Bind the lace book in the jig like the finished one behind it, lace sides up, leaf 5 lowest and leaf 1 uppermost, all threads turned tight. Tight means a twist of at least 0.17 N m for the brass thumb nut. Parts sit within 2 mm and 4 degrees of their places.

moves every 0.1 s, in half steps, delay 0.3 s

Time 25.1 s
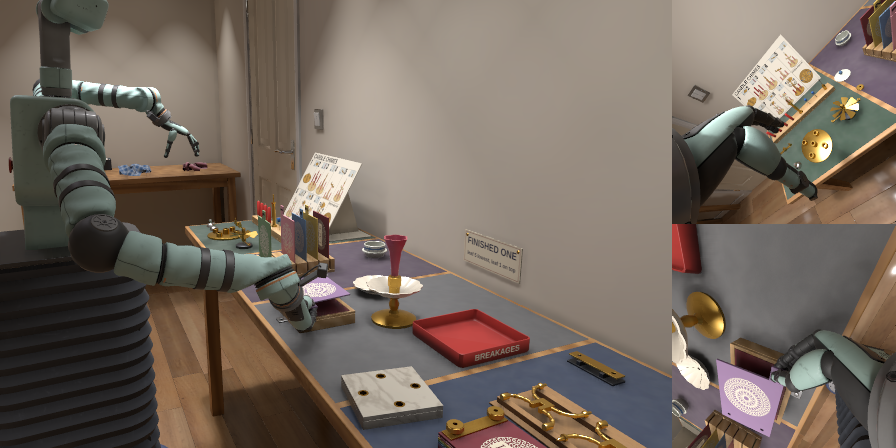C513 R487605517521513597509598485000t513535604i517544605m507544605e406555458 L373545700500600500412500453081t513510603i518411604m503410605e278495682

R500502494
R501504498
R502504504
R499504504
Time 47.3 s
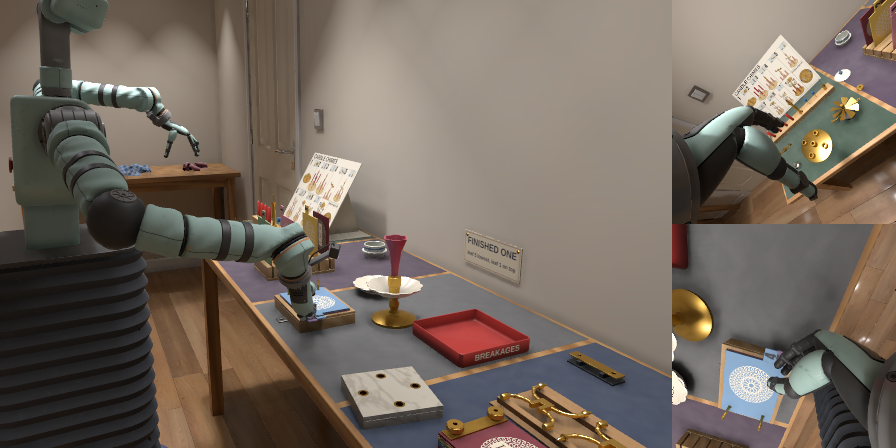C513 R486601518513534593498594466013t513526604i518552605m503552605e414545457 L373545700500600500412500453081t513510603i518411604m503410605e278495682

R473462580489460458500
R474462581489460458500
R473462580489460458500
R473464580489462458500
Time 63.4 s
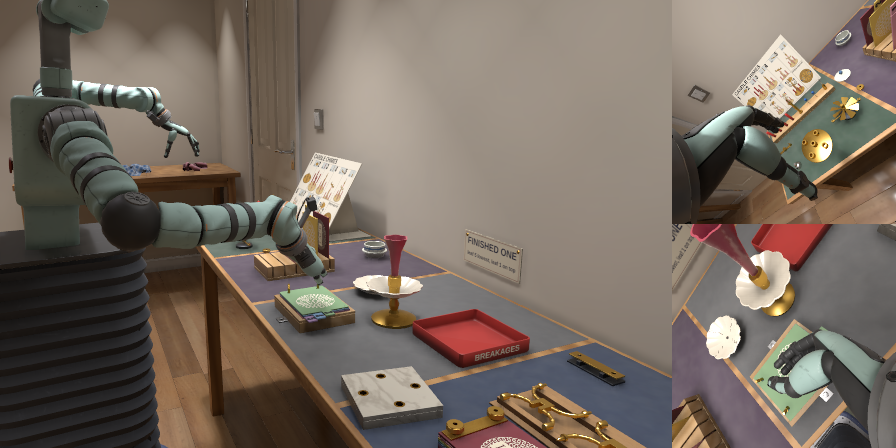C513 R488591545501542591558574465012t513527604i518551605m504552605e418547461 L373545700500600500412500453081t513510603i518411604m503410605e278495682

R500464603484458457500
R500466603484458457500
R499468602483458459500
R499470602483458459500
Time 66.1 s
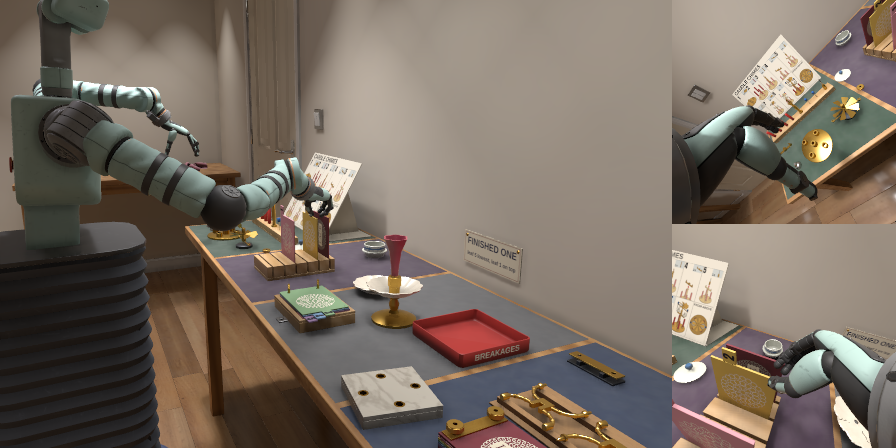C513 R486578620488581557593490535012t513527604i518551605m504552605e442553518 L373545700500600500412500453081t513510603i518411604m503410605e278495682

hold
hold
hold
Rt500504500i500497500m500496500
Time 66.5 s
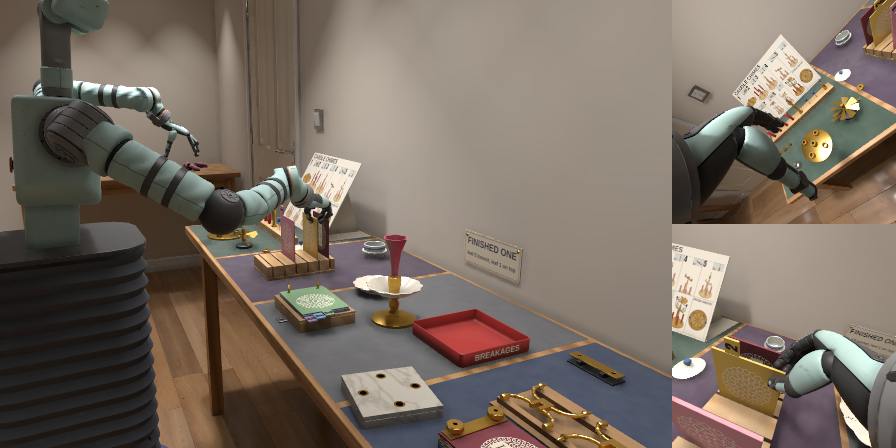C513 R485583621488582557593489535012t513527604i518551605m504552605e441556519 L373545700500600500412500453081t513510603i518411604m503410605e278495682

hold
Rt500504500i500496500m500496500
Rt500504500i500496500m500496500
Rt500504500i500496500m500496500
Rt500504500i500496500m500496500
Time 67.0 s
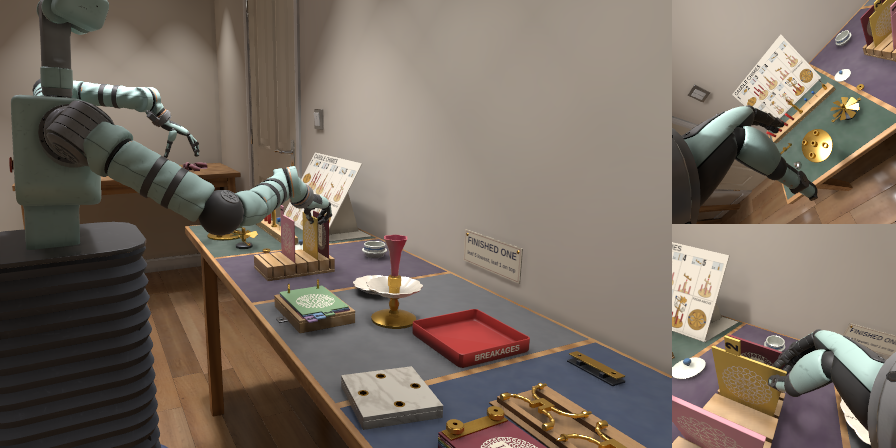C513 R485583622488582557593489534006t513530604i518549605m504549605e441556519 L373545700500600500412500453081t513510603i518411604m503410605e278495682

Rt500499500i500496500
Rt500506498i499497499m500498499
Rt502520492i499489495m500495497
Rt504531483i498483490m500491495
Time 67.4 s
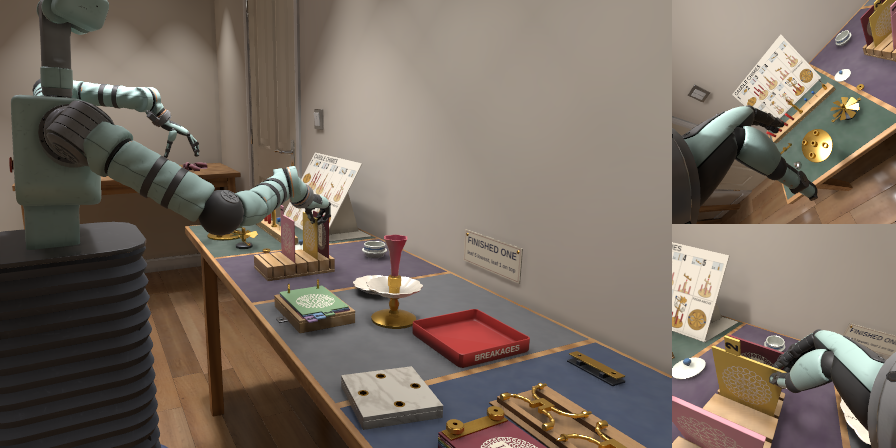C513 R485583622488582557593489534001t513532605i518546605m504546605e441556519 L373545700500600500412500453081t513510603i518411604m503410605e278495682

R500490497t504532481i498481489m501490494
R498476496t504531482i497480489m501489494
R497460497504500501500m501488494
R500444497512500505500
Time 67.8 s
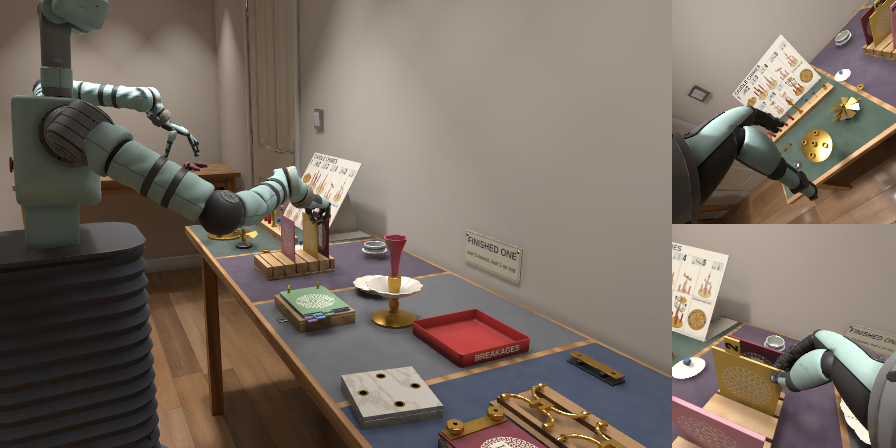C513 R485583622488582557593489534000t513534604i519544605m503545605e441556519 L373545700500600500412500453081t513510603i518411604m503410605e278495682

R500438494523500510500
R501442493538500517500
R501438490540500519500
R500422484531502516500
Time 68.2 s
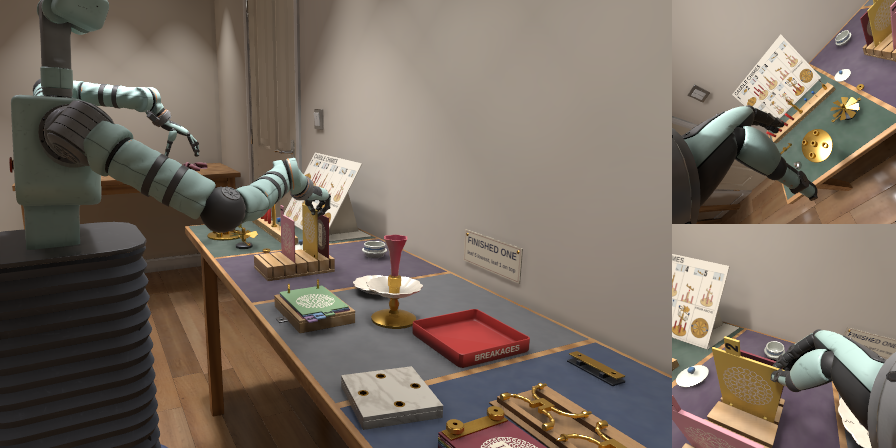C513 R485575622487579560593490534000t513535604i518545605m504545605e442554518 L373545700500600500412500453081t513510603i518411604m503410605e278495682

R500408479519504514500
R499402470509508514500
R498420448506514521500e514460459
R500452418506522532500
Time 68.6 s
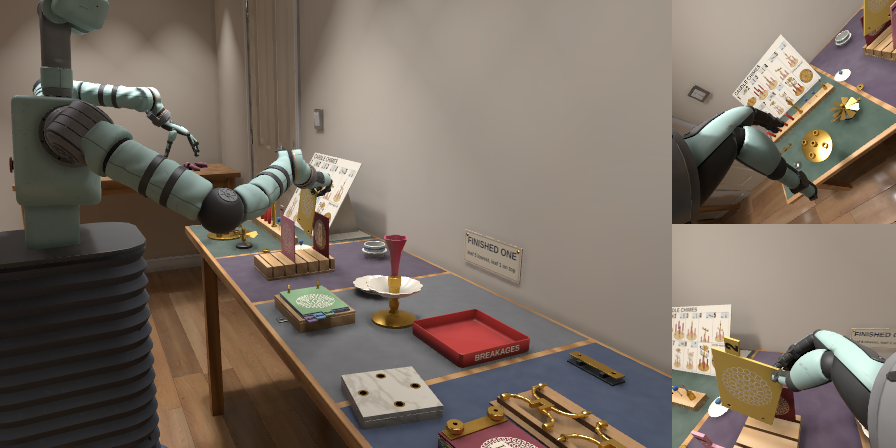C513 R485560620479559578595494531000t513535604i518545605m504545605e442553513 L373545700500600500412500453081t513510603i518411604m503410605e278495682

R501484395509528542500
R499510385509530548500
R499532385507530546500
R501548389507530543500
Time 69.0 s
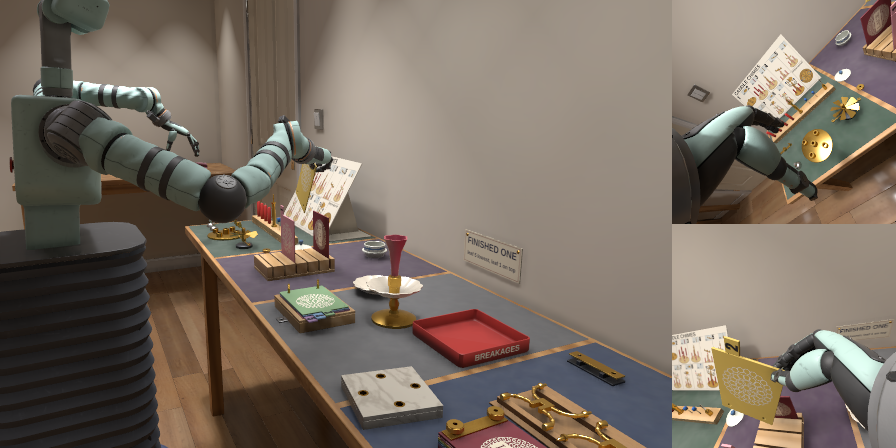C513 R486543606479549584598512517000t513535604i518545605m504545605e444545498 L373545700500600500412500453081t513510603i518411604m503410605e278495682

R501560395507530543500
R500564397507530543500
R499564398509528542500
R499564398509528542500
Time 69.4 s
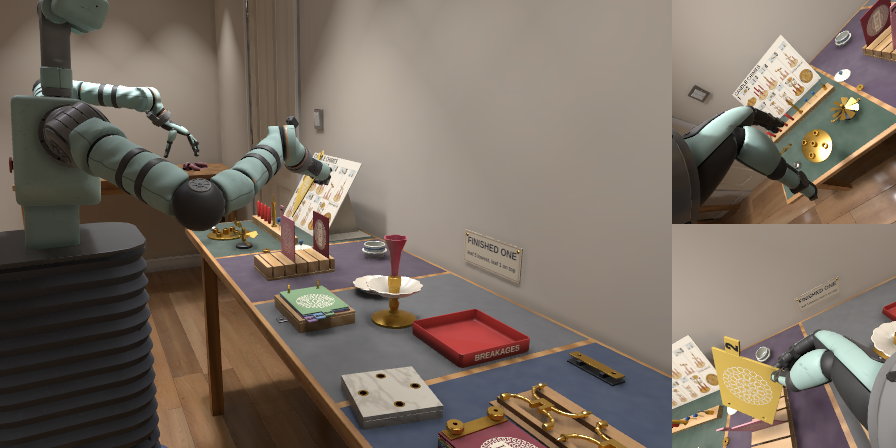C513 R487549585484539591591541499000t513535604i518545605m504545605e438545483 L373545700500600500412500453081t513510603i518411604m503410605e278495682

R499562398507528543500e451492447
R499562398506528542500e453492454
R499562398507528541500e458490460
R497560400507528541500e461490466
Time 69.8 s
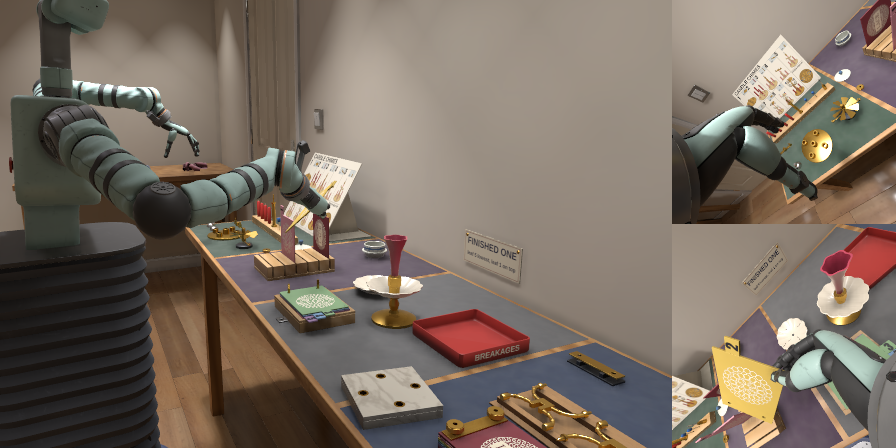C513 R487563563493529595571568484000t513535604i518545605m504545605e427544467 L373545700500600500412500453081t513510603i518411604m503410605e278495682

R499560401507528541500e466494473
R499560401507528541500e473496479
R499560401507526538500t505530483m500488493e476502485
R499560404505520531500e478510492
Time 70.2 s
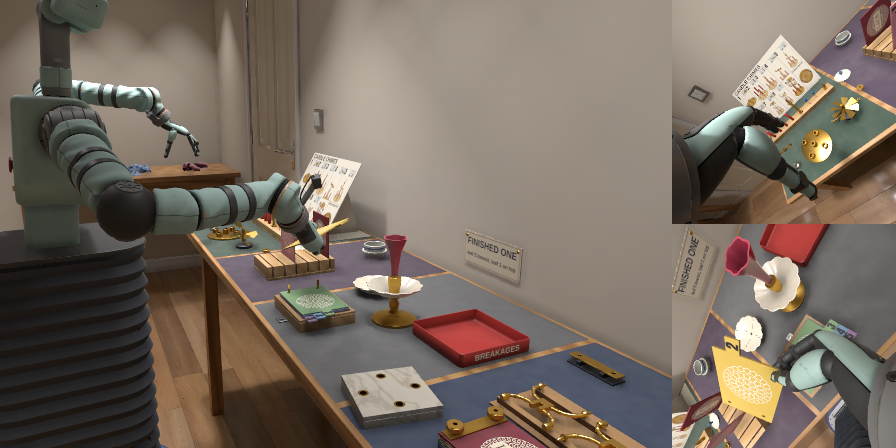C513 R488577540506524597541588476000t513535604i518545605m504545605e417542458 L373545700500600500412500453081t513510603i518411604m503410605e278495682

R497552418501514520500e484516497
R499536441e487514499
R499520465 L497498500
R498506487500500500500
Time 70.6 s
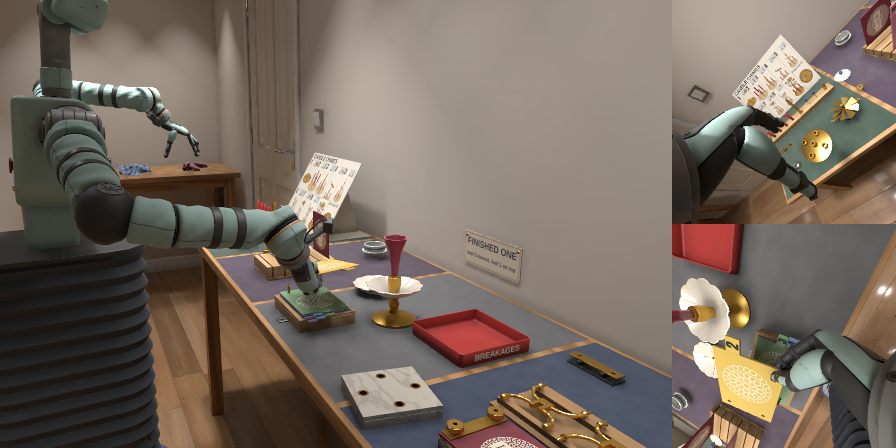C513 R489591518518522596510596476000t514535604i518544605m505545605e411543454 L373545700500600500412500453081t513510603i518411604m503410605e278495682

hold
hold
hold
hold
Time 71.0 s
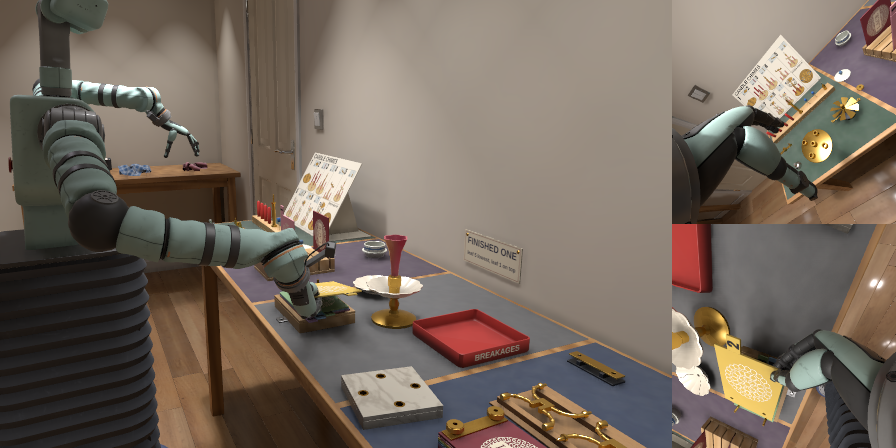C513 R489597509520523595506597476000t514535604i518544605m505545605e409545454 L373545700500600500412500453081t513510603i518411604m503410605e278495682

hold
R499494502
hold
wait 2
R494500510503500500500
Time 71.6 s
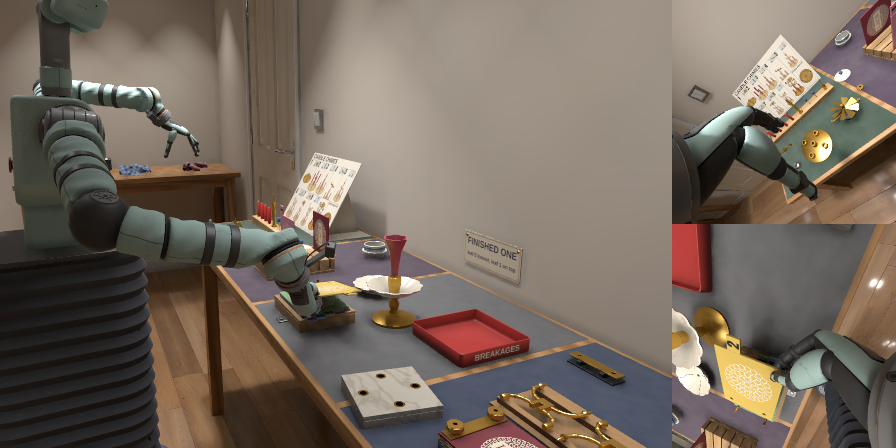C513 R489597510520523595506597475000t514535604i518544605m505545605e409545454 L373545700500600500412500453081t513510603i518411604m503410605e278495682

R487504521506500500500
R482506530508498499500
R481508537510498498500
R480510538510498498500
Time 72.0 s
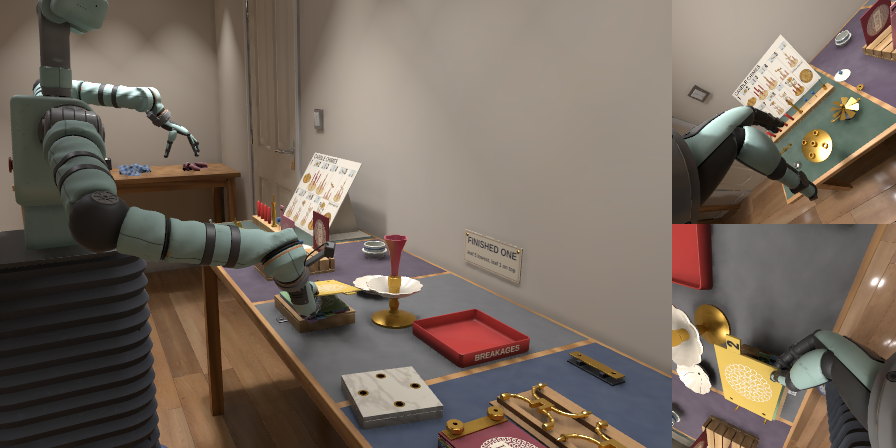C513 R489597511520522596506597477000t514535604i518544605m505545605e409546454 L373545700500600500412500453081t513510603i518411604m503410605e278495682

R480510535511500499500
R485508527508500499500
R490504515
R495500506
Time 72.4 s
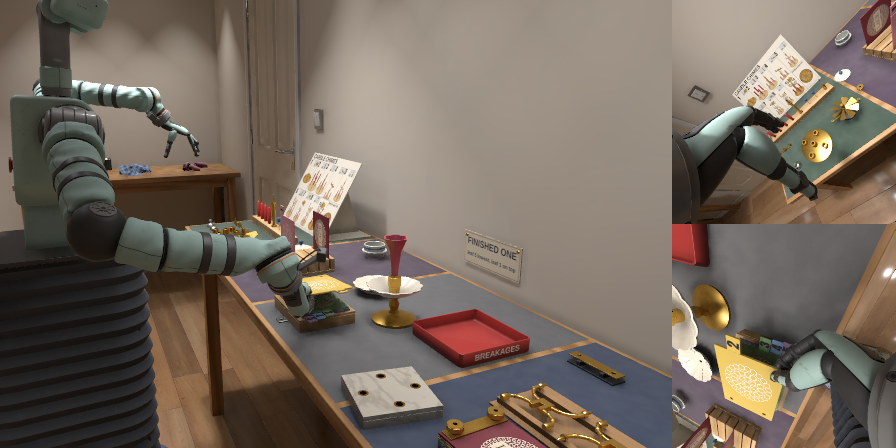C513 R485600519519515597507598484000t514535604i518544605m505545605e407550455 L373545700500600500412500453081t513510603i518411604m503410605e278495682

hold
hold
R500502497503500500500
R501508496
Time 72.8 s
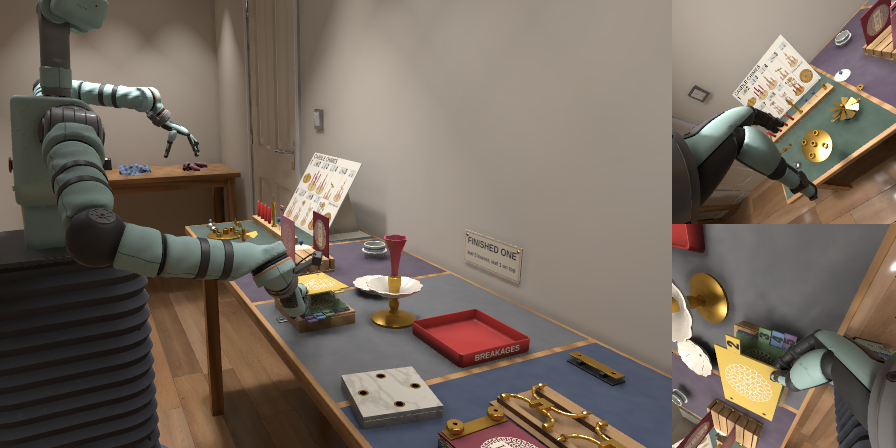C513 R483601522519512597507599486000t514535604i518544605m505545605e406552456 L373545700500600500412500453081t513510603i518411604m503410605e278495682

R500508500
R499506502
R497504500
R496504499
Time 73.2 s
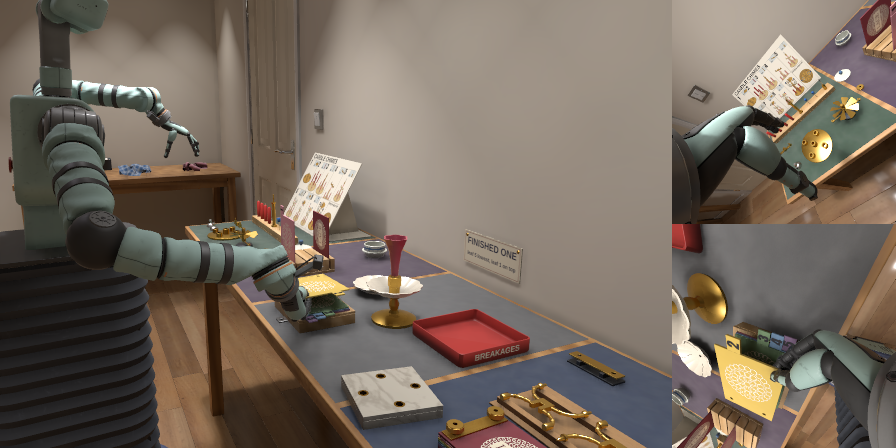C513 R483603522519511598507599487000t514535604i518544605m505545605e406553457 L373545700500600500412500453081t513510603i518411604m503410605e278495682

R497502497498500499500
R500500497494500498500
R499500502488500495500
R497500503487500494500
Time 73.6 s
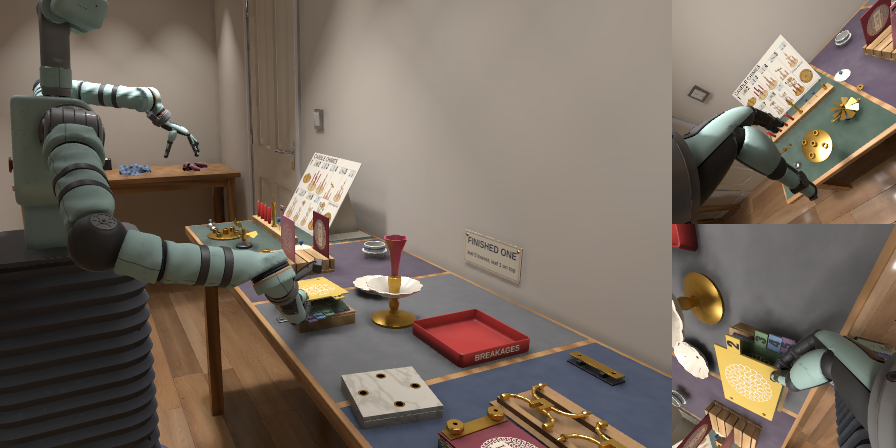C513 R483604522519511598507599487000t514535604i518544605m505545605e406555458 L373545700500600500412500453081t513510603i518411604m503410605e278495682

R496500502491500495500
hold
hold
hold
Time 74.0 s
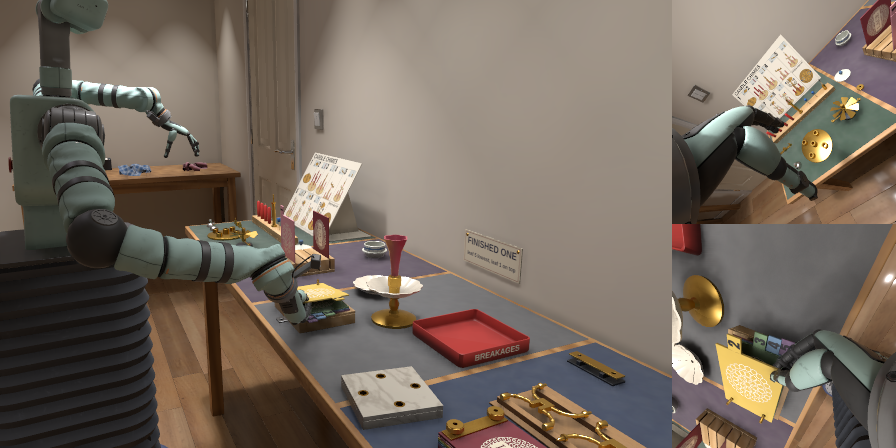C513 R483605522519518596511597480000t514535604i518544605m505544605e406553457 L373545700500600500412500453081t513510603i518411604m503410605e278495682

R500500500496502502500t501516493i498489495m499494497
R501500498490502502500t500501500i500499500m500500501
R503500497485502502500t500499500i500501500m500502500
R507498495483502504500t500499500i501502500m501503500
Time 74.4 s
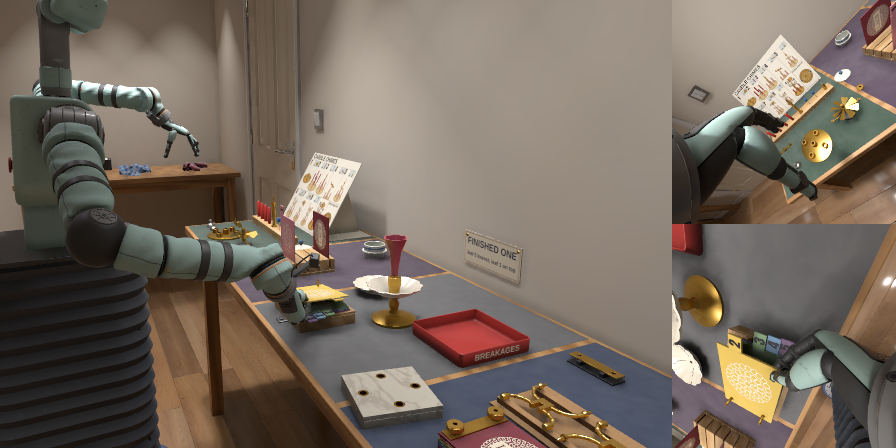C513 R483605523520519596511597478000t514535604i518544605m505543604e406552457 L373545700500600500412500453081t513510603i518411604m503410605e278495682

R509498489486502504500t500499499i501502499m501504500
R510496482t500499499i500502499m501505500
R513490476t499496499i500505500m500508501
R513482476t499495500
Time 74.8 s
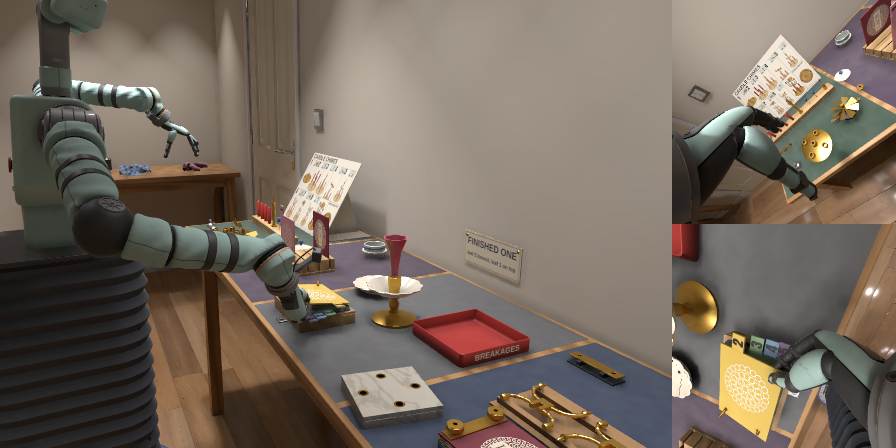C513 R484606522520530593508594467001t514531605i518547605m505544604e410548456 L373545700500600500412500453081t513510603i518411604m503410605e278495682

R509476481m499504501
R507476485498500499500m499501500
Rt499499500m499500500
R498494499i499500500
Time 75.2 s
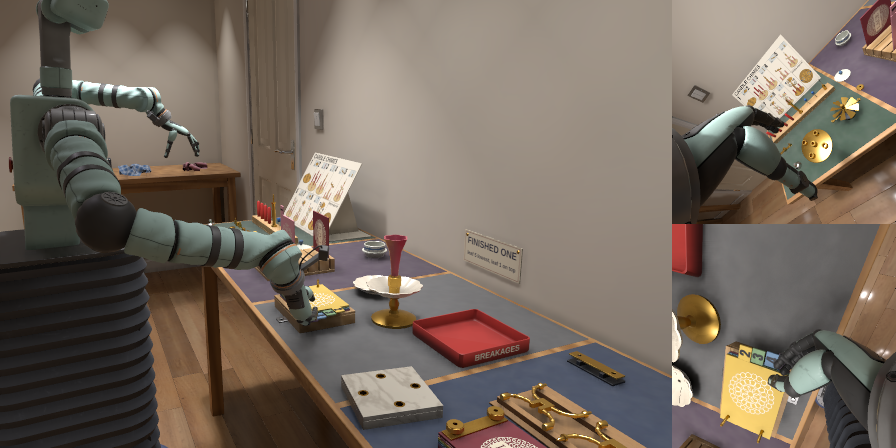C513 R487604517521532592508594466011t514528604i518551605m505551605e411546456 L373545700500600500412500453081t513510603i518411604m503410605e278495682

R498496499
hold
hold
hold
R496488517498492493500
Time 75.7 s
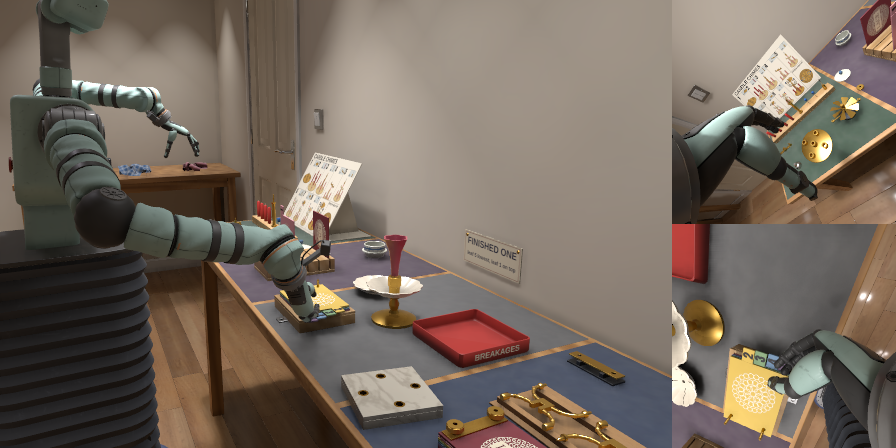C513 R488602516521533592508593465013t513527604i518552605m504552605e411544455 L373545700500600500412500453081t513510603i518411604m503410605e278495682

R493478539493484483500
R490466563490474472500
R489456583486464464500e515504510
R487452594483458459500
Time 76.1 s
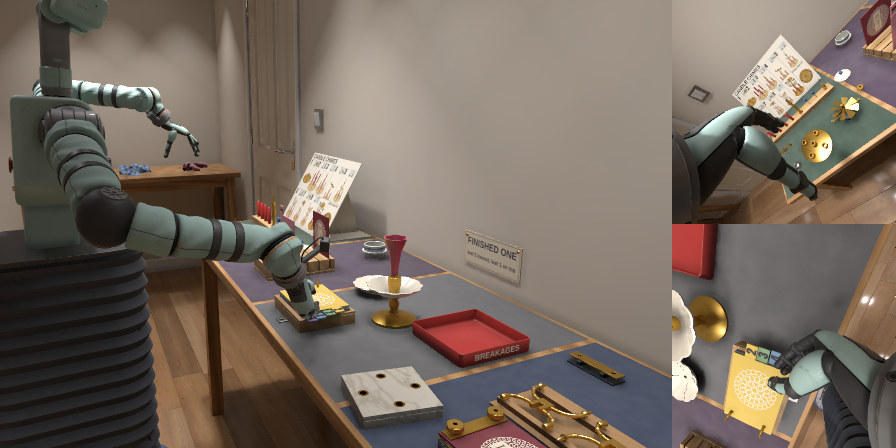C513 R487600519518533593513593465013t513527604i517552605m504552605e411544455 L373545700500600500412500453081t513510603i518411604m503410605e278495682

R485454596484458457500
R485456596484458457500
R485458596484458457500
R485460596486458458500
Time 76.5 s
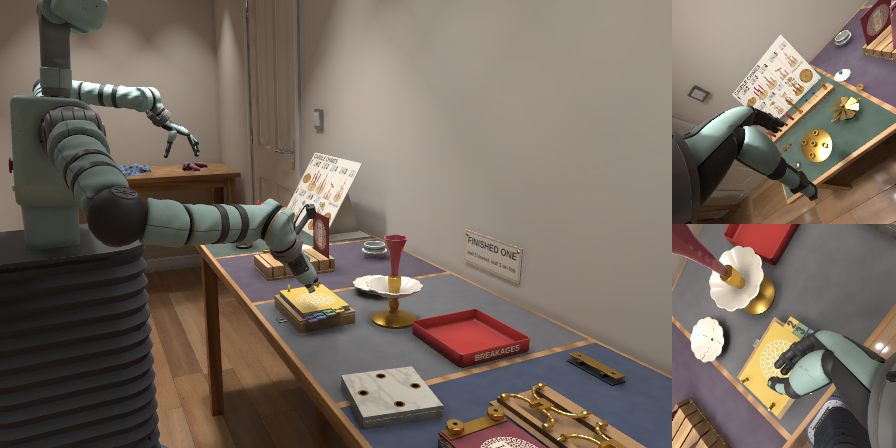C513 R484592537503541591548580463013t513527604i517552605m504552605e415544457 L373545700500600500412500453081t513510603i518411604m503410605e278495682

R485462596484458460500
R485464596484460457500
R484466595484460457500
R483468596484458460500
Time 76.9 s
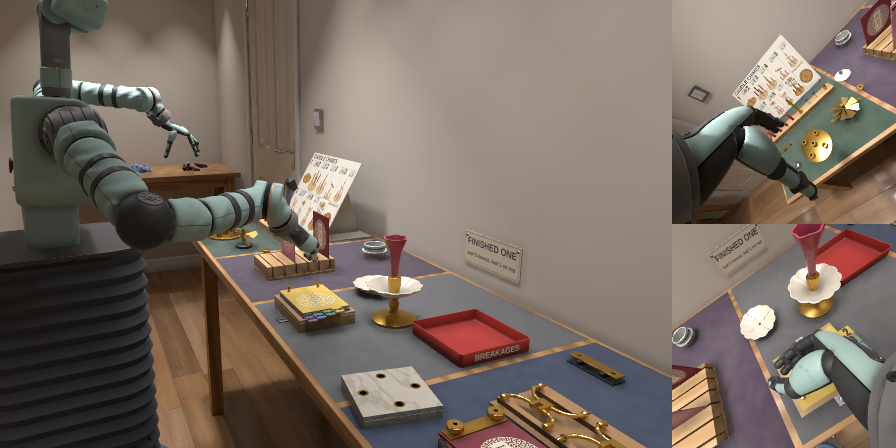C513 R481584559489552584580555476013t513527604i517552605m504552605e422548465 L373545700500600500412500453081t513510603i518411604m503410605e278495682

R483472596484458460500
R483474596486458458500
R484476597486460458500
R484478597486464461500
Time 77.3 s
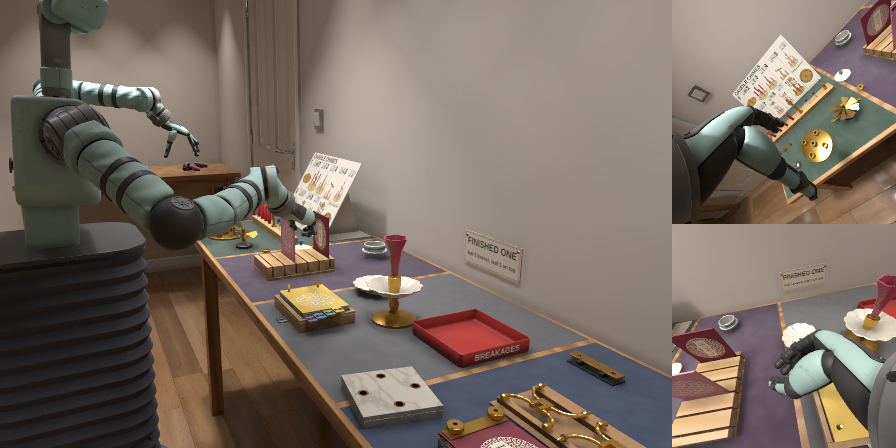C513 R477578580483567572597524500013t513527604i517552605m504552605e431552478 L373545700500600500412500453081t513510603i518411604m503410605e278495682

R482480593488470468500
R484484576493480481500
R489490552498492493500
R495494524500498497500
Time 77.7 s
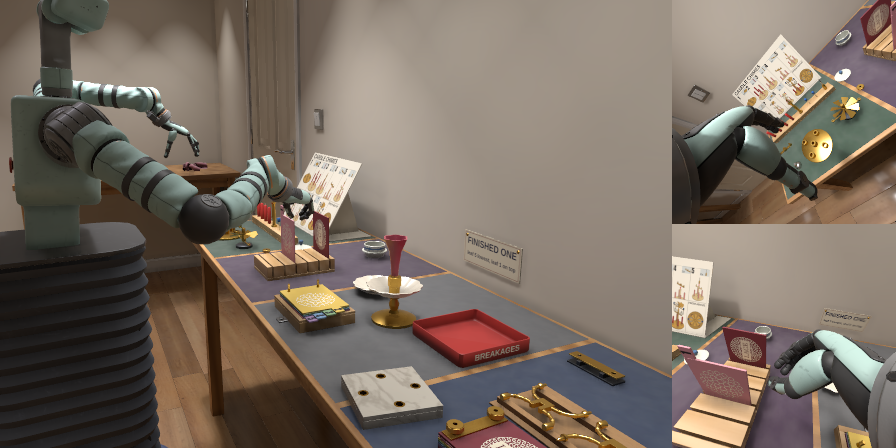C513 R473574602486579559596496528013t513527604i517552605m504552605e438554495 L373545700500600500412500453081t513510603i518411604m503410605e278495682

hold
hold
R498498496
hold
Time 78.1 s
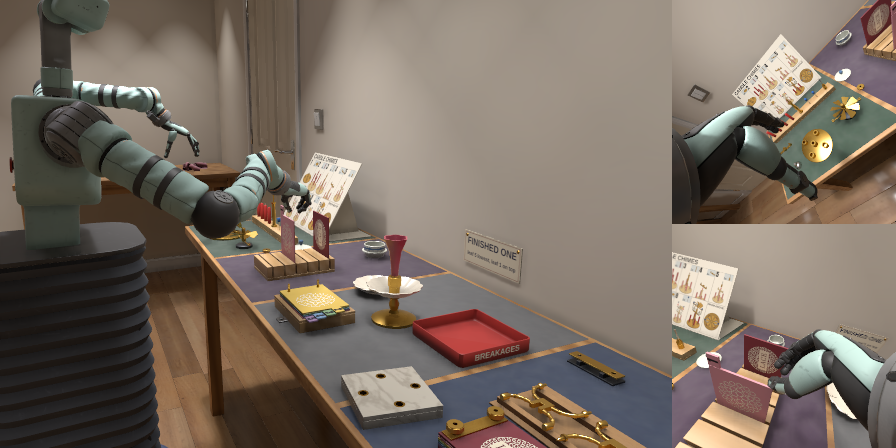C513 R471573612488582556593490535013t513527604i517552605m504552605e441554506 L373545700500600500412500453081t513510603i518411604m503410605e278495682

hold
R500498497
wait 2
R497504497
R496514502
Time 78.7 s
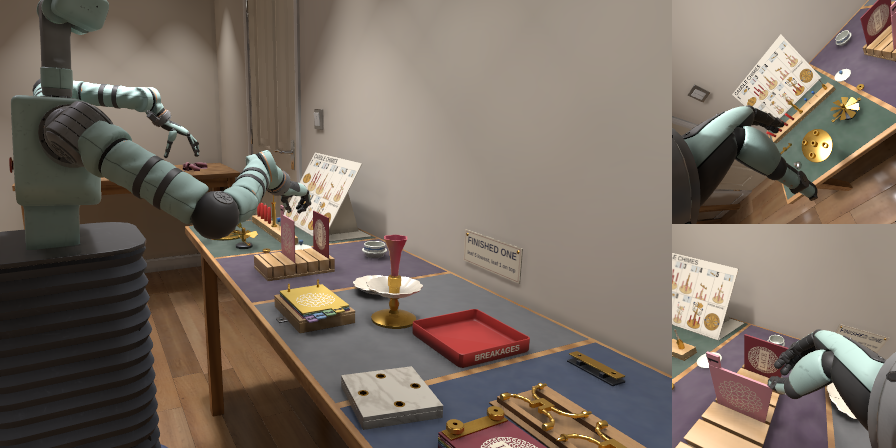C513 R471573612488582557593490534013t513527604i517552605m504552605e441554506 L373545700500600500412500453081t513510603i518411604m503410605e278495682

R495524506
R493530508501500498500
R495528506
R496524505
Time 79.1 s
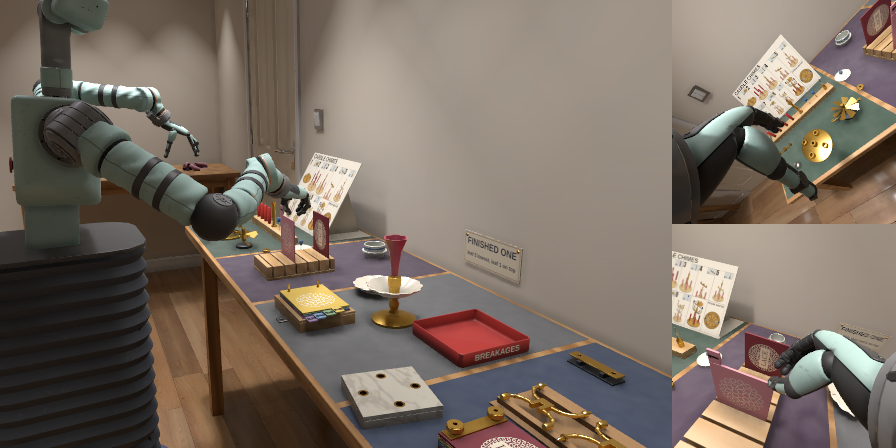C513 R471575612488581557593490534013t513527604i517552605m504552605e440555507 L373545700500600500412500453081t513510603i518411604m503410605e278495682

R496516505
R497510503
hold
hold
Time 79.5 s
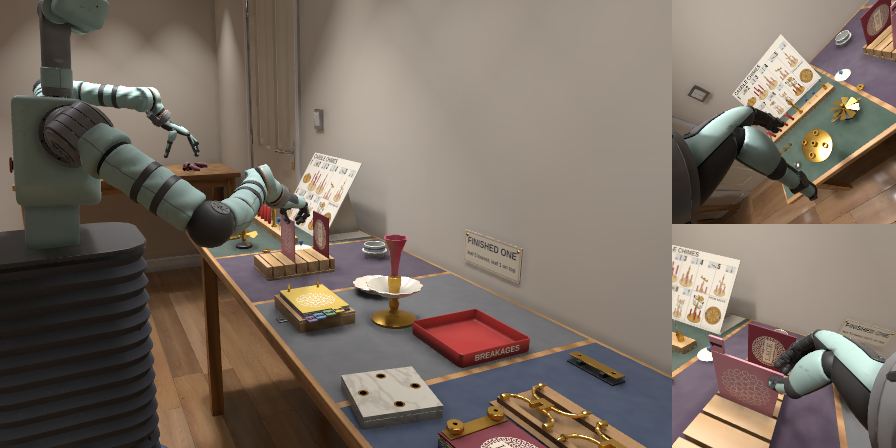C513 R470582614488581557593490535013t513527604i517552605m504552605e438559508 L373545700500600500412500453081t513510603i518411604m503410605e278495682

hold
Rt500503500i500496500m500495500
hold
Ri500495500
Rt500503500i500495500m500495500
Rt500503500i500495500m500495500
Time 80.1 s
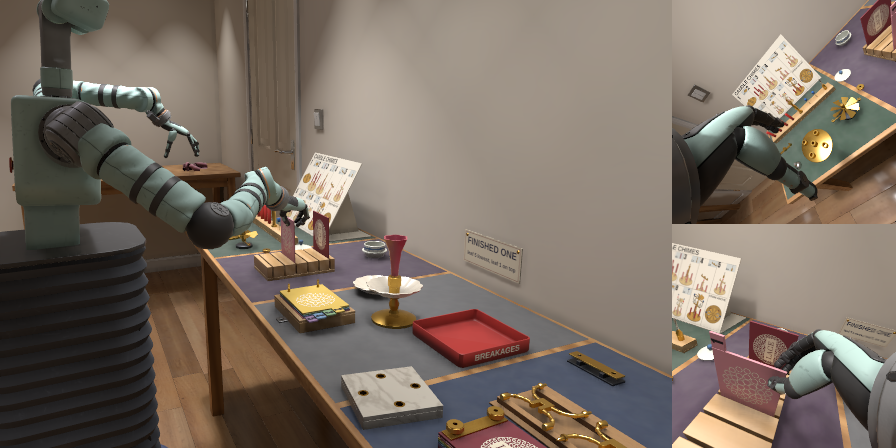C513 R470583614488581557593490534012t513527604i517552605m504551605e438560509 L373545700500600500412500453081t513510603i518411604m503410605e278495682

Ri500495500m500495500
Rt500503501i500496500m500499500
Rt501511497i500493497m500496498
Rt503523489i499486492m500493495
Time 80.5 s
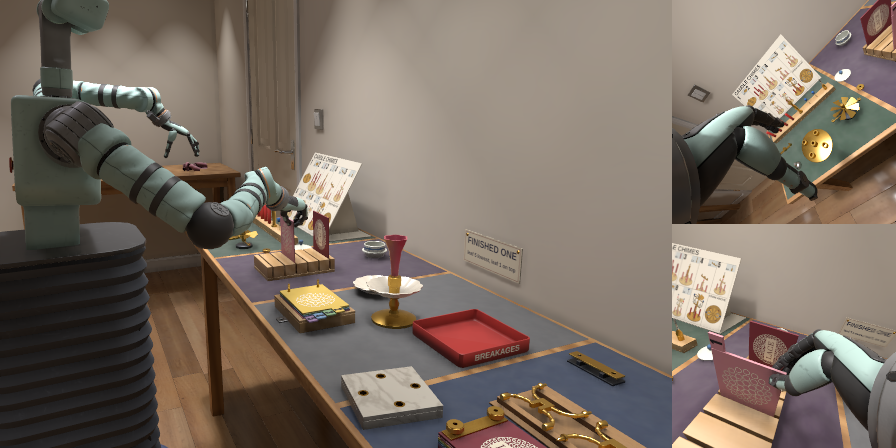C513 R470583614488581557593490534002t513530604i517546605m504545605e438560509 L373545700500600500412500453081t513510603i518411604m503410605e278495682

Rt504531481i498480487m500489493
R498490499t504530482i498480488
R498478496t504530483i498479489m501488494
R498462496504500501500
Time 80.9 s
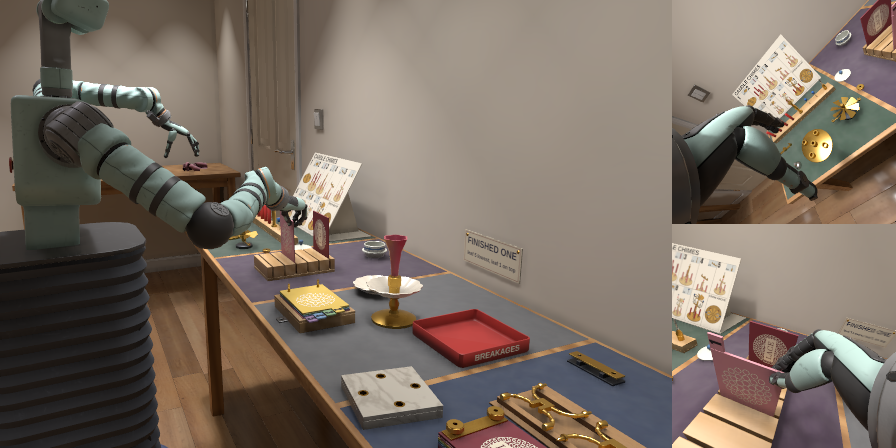C513 R470583614488581557593489534000t513532604i518543605m504544605e438560509 L373545700500600500412500453081t513510603i518411604m503410605e278495682

R500444497509500505500
R500440494521498510500
R501450493537500516500
R504464477541506523500
